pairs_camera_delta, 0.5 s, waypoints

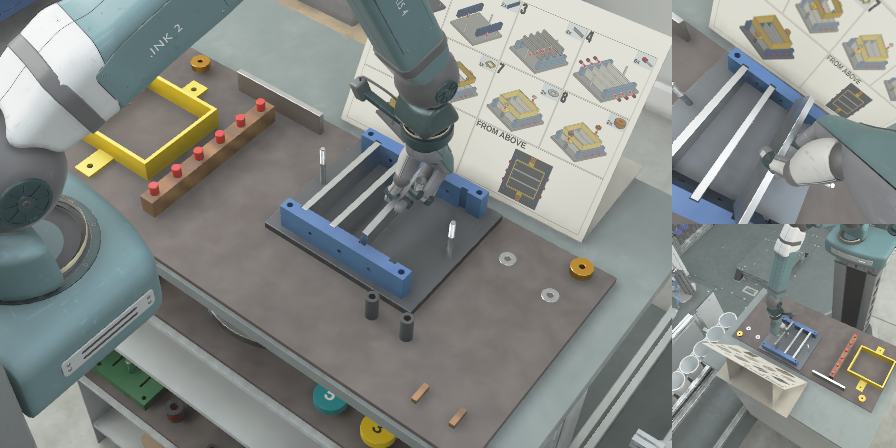R 87 -15 1361, -39 83 40, 64 -6 76, 0, tips 44 54 115, 20 43 115, 6 40 64. Base. Camera 1079, 0 -67 -74

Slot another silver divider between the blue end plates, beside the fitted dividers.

position x=-2 y=-6 z=-8 rotation rx=-1.9 ry=-1.9 rz=+1.7 thumb thumb_x=-10 thumb_y=+7 thumb_z=-1 index index_x=-1 index_y=-10 index_z=-7 middle middle_x=+0 middle_y=+0 middle_z=+0 | base forward=+0 left=+0 turn_left=+0.0
